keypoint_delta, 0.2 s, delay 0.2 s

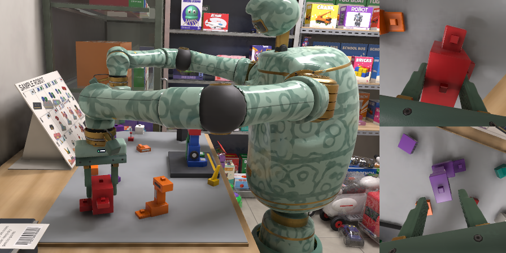R -246 291 1195, 0 100 1, -58 -1 82, 49. L -192 356 734, 0 100 0, -95 0 -32, 46. Base. Camera 416, 1 25 97, 100 -5 0

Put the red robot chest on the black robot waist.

R500500500 L547438567509501507491501495 B500500500
